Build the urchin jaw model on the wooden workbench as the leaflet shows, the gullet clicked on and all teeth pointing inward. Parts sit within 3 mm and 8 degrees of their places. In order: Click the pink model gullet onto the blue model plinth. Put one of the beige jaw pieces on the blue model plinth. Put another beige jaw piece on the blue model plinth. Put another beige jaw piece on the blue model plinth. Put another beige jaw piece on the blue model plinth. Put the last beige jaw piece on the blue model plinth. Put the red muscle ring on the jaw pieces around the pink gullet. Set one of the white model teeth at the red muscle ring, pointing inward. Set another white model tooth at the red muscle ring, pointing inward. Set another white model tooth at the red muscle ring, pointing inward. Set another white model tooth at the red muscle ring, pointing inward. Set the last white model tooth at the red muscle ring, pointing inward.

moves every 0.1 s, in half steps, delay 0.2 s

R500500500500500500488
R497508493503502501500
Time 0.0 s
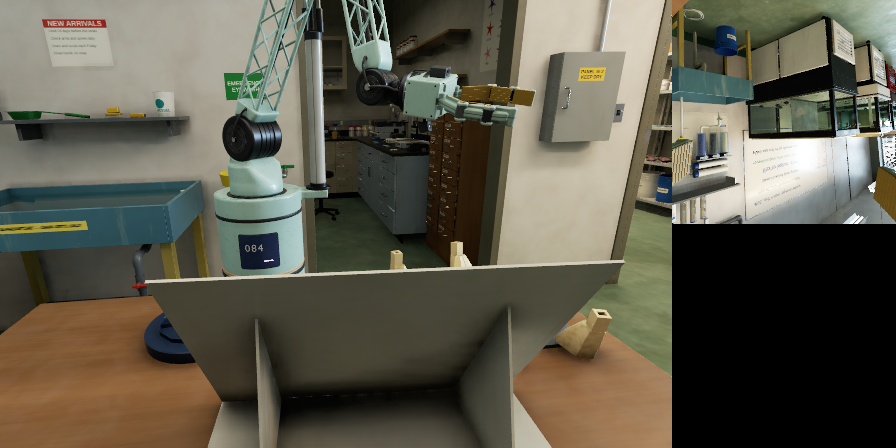C517 R594498443582516445557481580176e494372510

R491522482504504500466
R483538468516508498500
R479552457530512495466
R475554454542518488500
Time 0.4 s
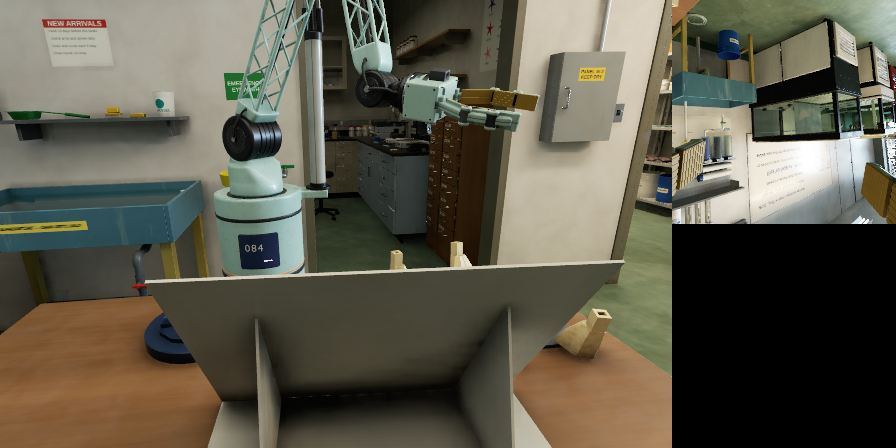C517 R593501441581518444559479578150e495373508

R479552457551522482478
R481544462553524481500
R480542465553524481478
R481540467553526481500
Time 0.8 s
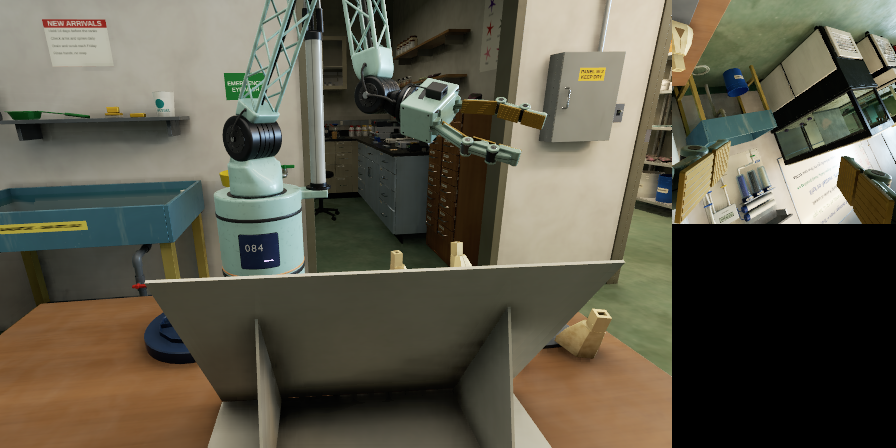C517 R588513431576527441563448557109e497376502

R482540466552528480478
R483540468552528480500
R482540466550530480479
R482538466548532479500
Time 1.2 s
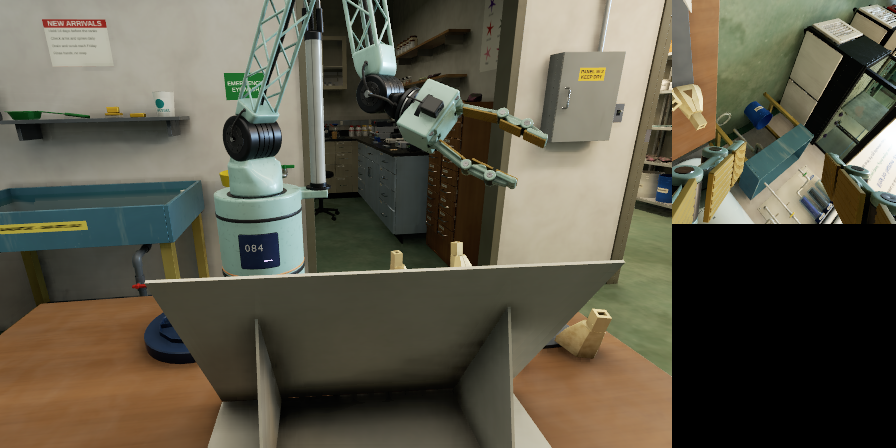C517 R584522423570539441559421518078e496377498

R481538469548534479481
R482540466548534479500
R483540468546534480500
R482540466546536480500
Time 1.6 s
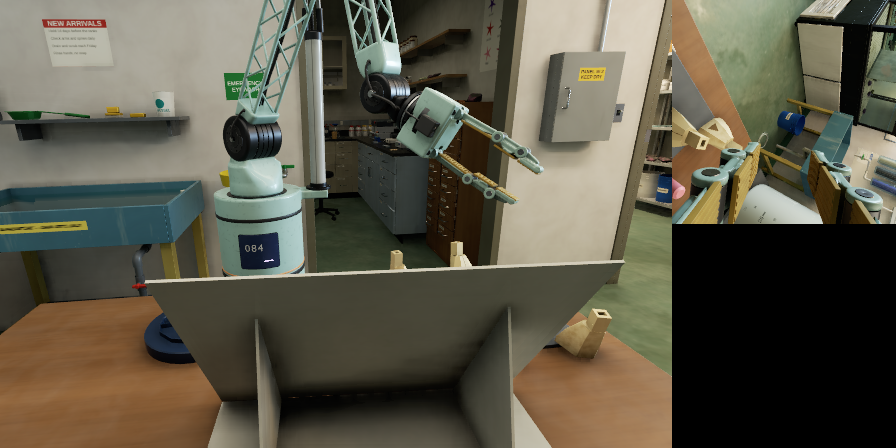C517 R580531416564549441542413474050e496378494

R483538468544538481500
R481538469543540479500
R483540468541540479500
R482538466540542480500
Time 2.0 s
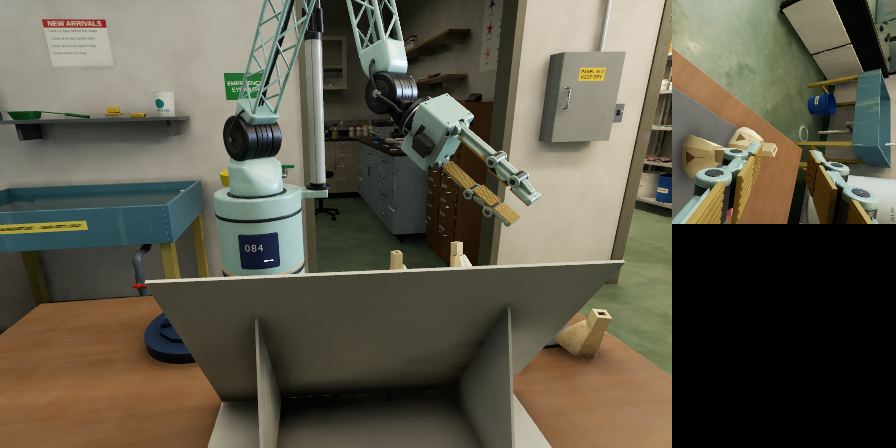C517 R577540408557559443515424437050e496381489

R483538468540542480500
R483538468540544480500
R481540467540546480500
R483538468538546481500
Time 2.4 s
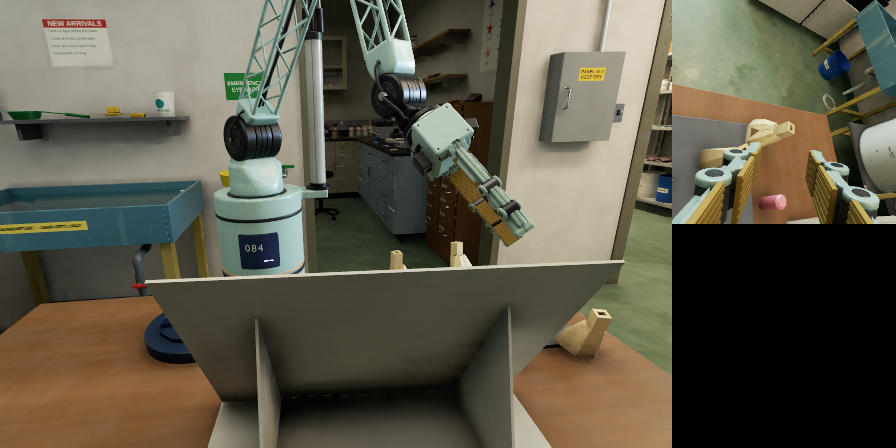C517 R573549401550568446480448417050e497384484

R482538466536546482500
R480542465534546482500
R480548460532548483500
R479552457527542487500
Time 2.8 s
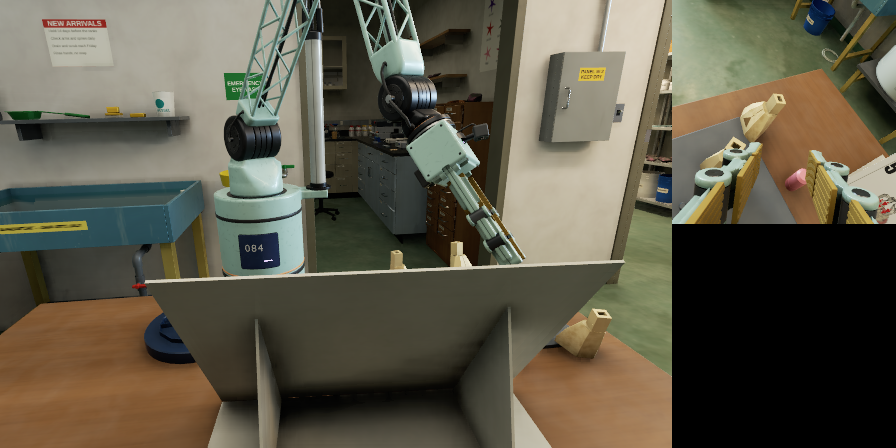C517 R569558393542576450444479420050e498388477

R477556457519530493500
R481548469511518496500
R489536483504508499500
R495522493
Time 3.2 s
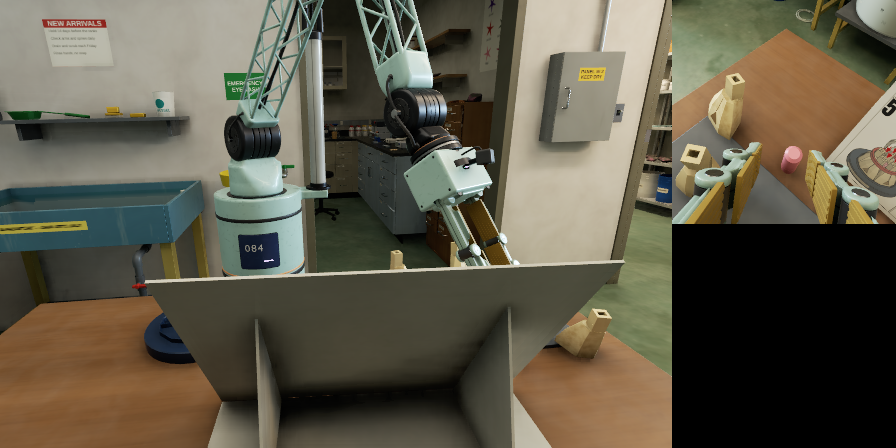C517 R564569384536582454423498437050e500395467

hold
hold
hold
R501502497
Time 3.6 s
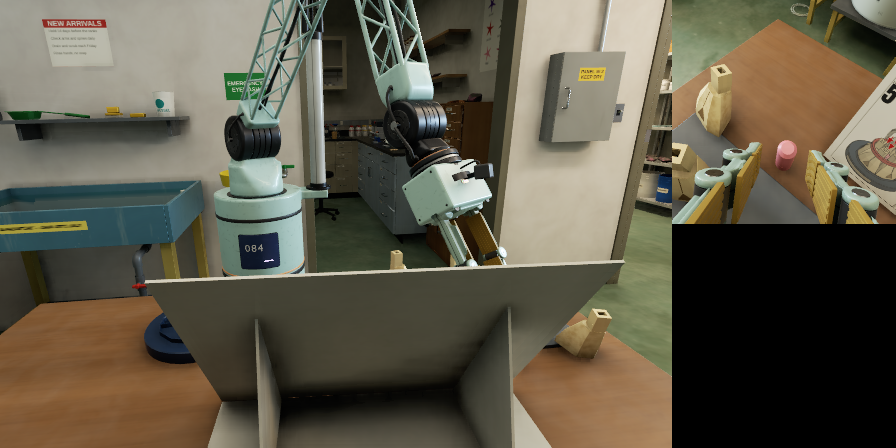C517 R564573383535582454422499438050e501399463

R505514490500502500500
R508528482502502499500
R514540475
R516540474499500498500
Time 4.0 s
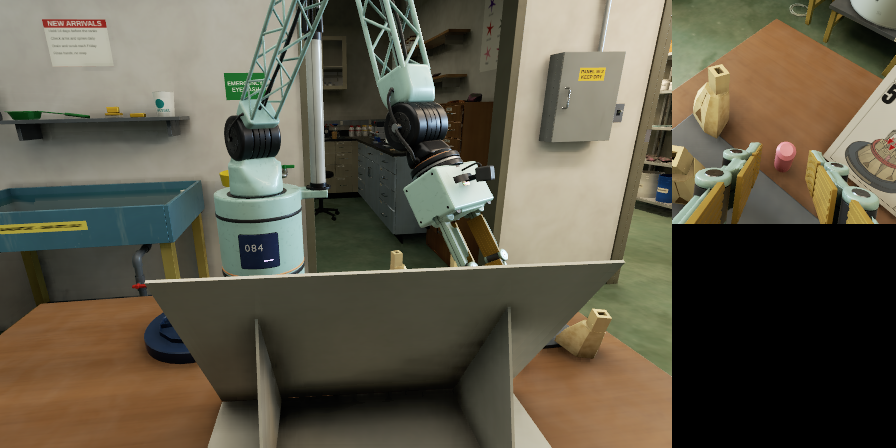C517 R564575382535582454421499439050e502400462

R514534482
R510522487
R504510494
hold
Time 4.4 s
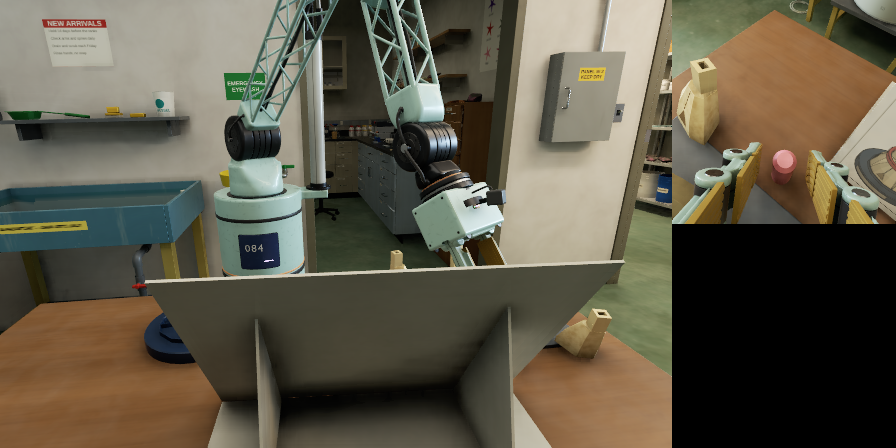C517 R567583377535582455421500439050e506407456

hold
R501500502500500500461
R500500500
R500500500
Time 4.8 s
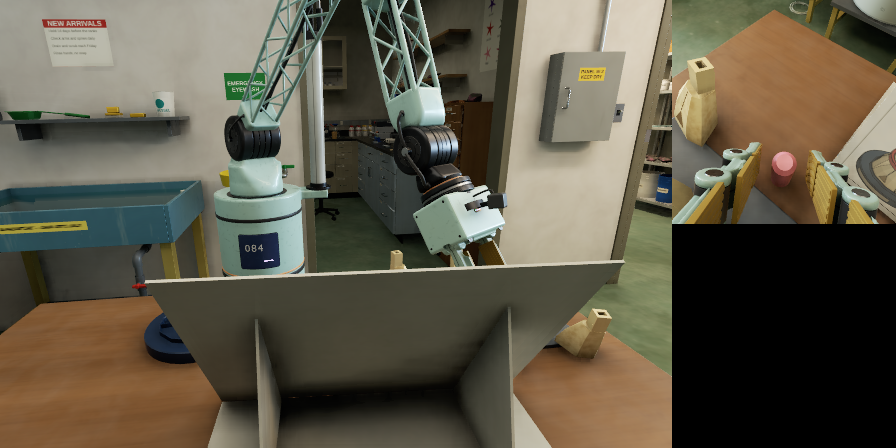C517 R568584376535582454421500439050e506409455

hold
hold
hold
R500498500
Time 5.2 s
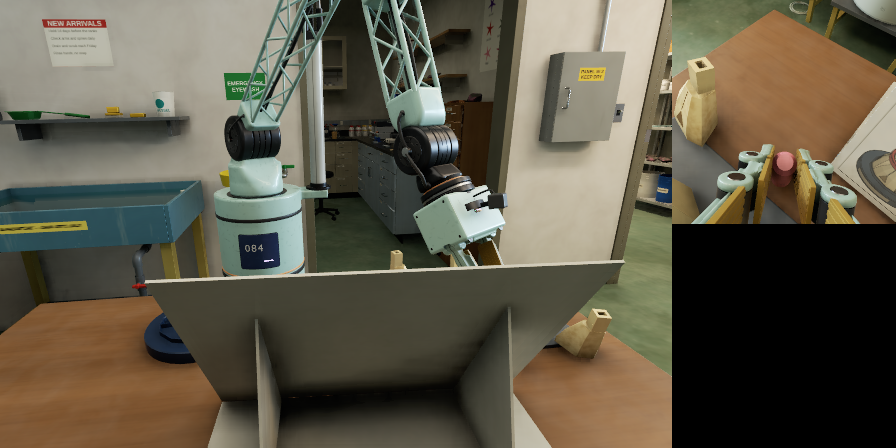C517 R568584376535582454421500439022e506409455

R500488500
R500478500
R500474500
R500478500
R500486500
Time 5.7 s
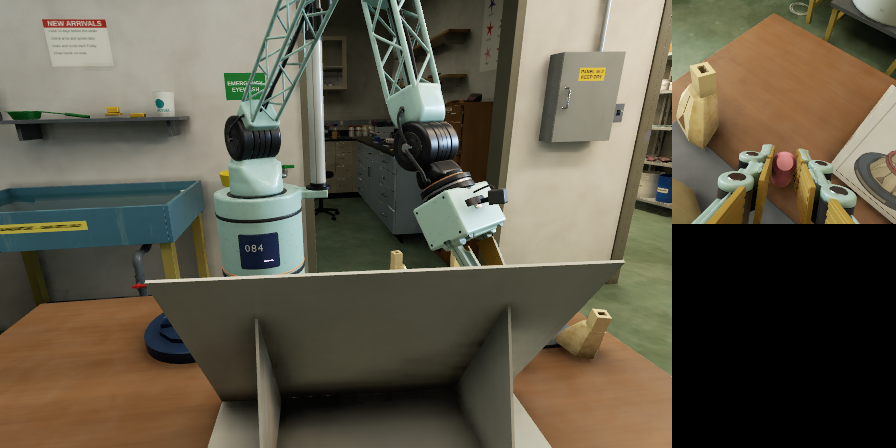C517 R568582376535582454421500439022e505407457

hold
hold
hold
hold
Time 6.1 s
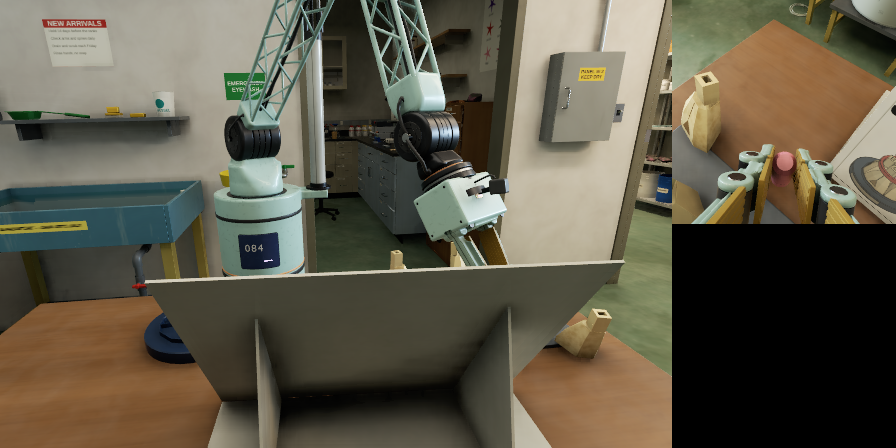C517 R568578376535582455421500439022e504405458

R496484500
R484466504500502500500
R452456510502508499500
R422456514501514497500
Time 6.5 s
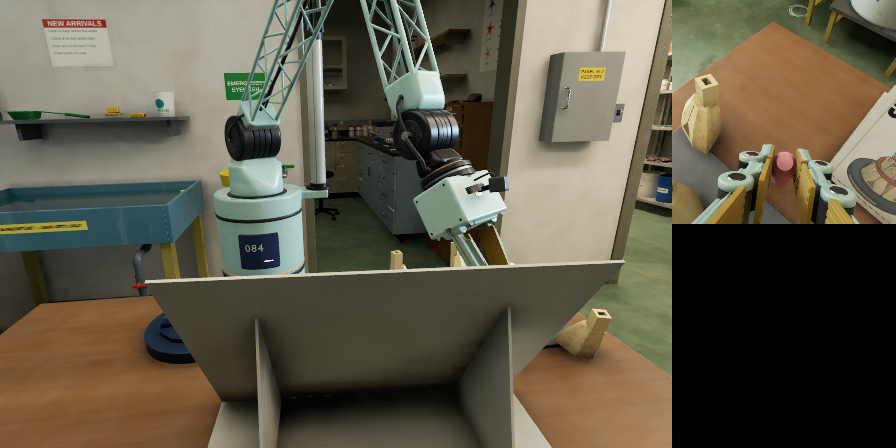C517 R567576376535582454421500439022e504404459

R398456514502522495500
R390456509502530495500
R385460496502540493500
R383464486502548493500
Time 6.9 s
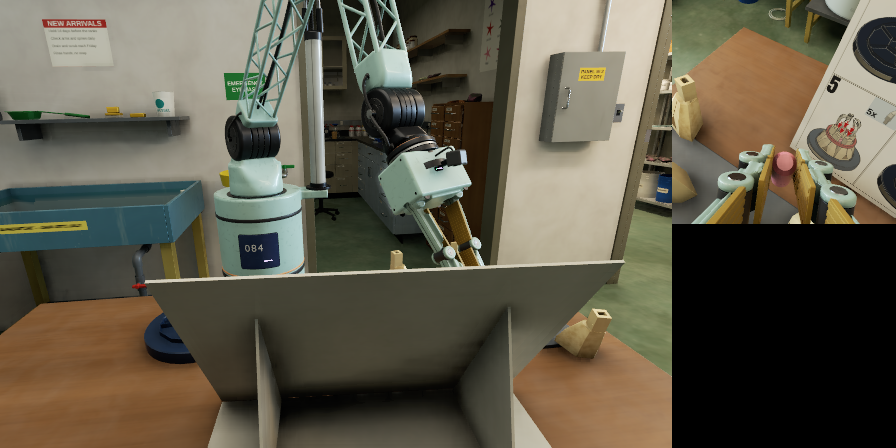C517 R549566379533580450414504450022e493394464

R379474483500550494500
R378484485499548496500
R377494494499548498500
R377500505501546502500
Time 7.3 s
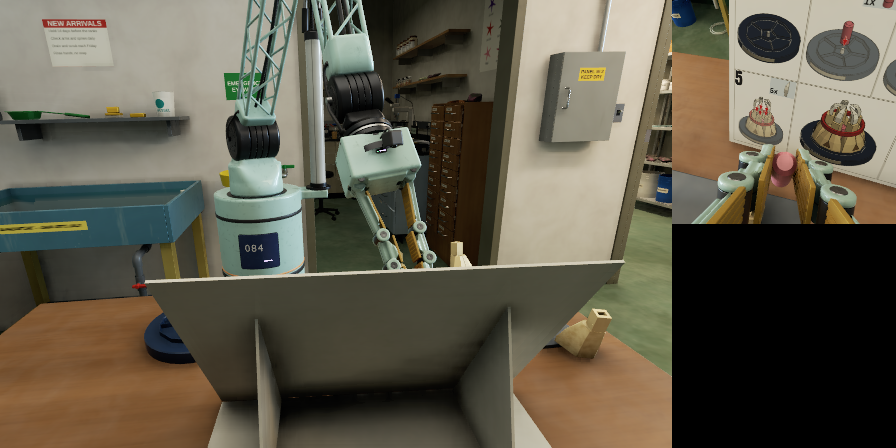C517 R523559377521579442403512481022e481386469

R377504520501542504500
R379504530502540506500
R383504542503540507500
R386508549504540509500
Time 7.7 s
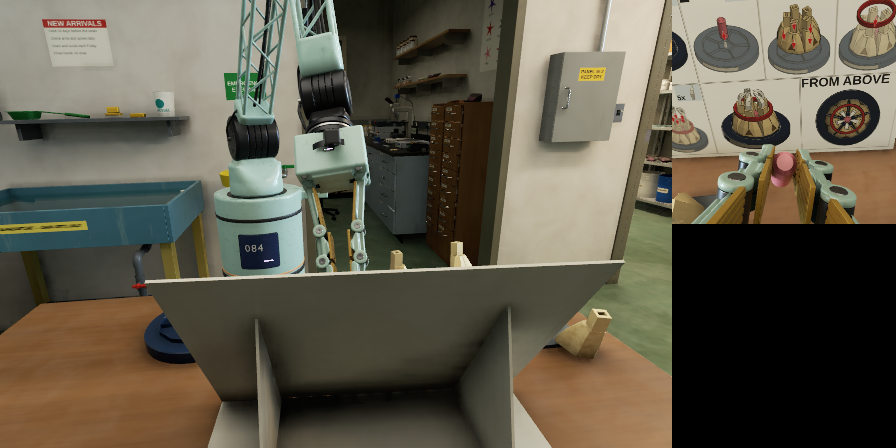C517 R497558380505579439402515511022e474382470

R387512551504538509500
R387516553506538510500
R389520552506538510500
R388524548507540512500
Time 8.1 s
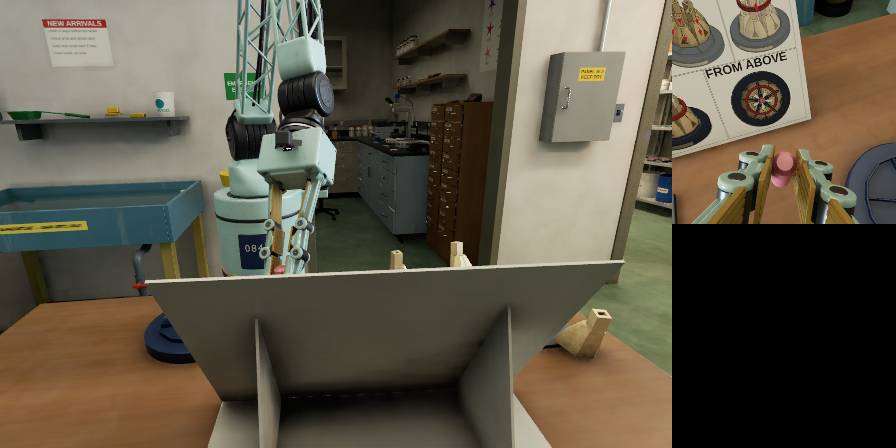C517 R472560391487580442408512537022e469379472

R387526540509538512500
R390528532508536510500
R402530523508530510500
R423532517507522508500
